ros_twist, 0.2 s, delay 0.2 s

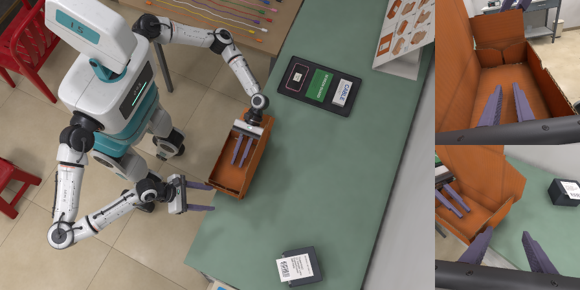R 497 -195 977, 66 37 -66, 49 -87 0, 65. L 519 2 879, 1 -88 -47, -100 -1 -1, 23. Base. Camera 738 -504 2422, -19 33 -93, 91 42 -4

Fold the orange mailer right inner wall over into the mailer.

right_twist: {linear: {x: 0.092, y: 0.108, z: -0.017}, angular: {x: 0.01, y: -0.02, z: -0.24}}
right_gripper: {position: 0.065}
left_twist: {linear: {x: 0.000, y: 0.000, z: 0.000}, angular: {x: 0.00, y: 0.00, z: 0.00}}
left_gripper: {position: 0.024}
cmd_vel: {linear: {x: 0.000, y: 0.000}, angular: {z: 0.00}}
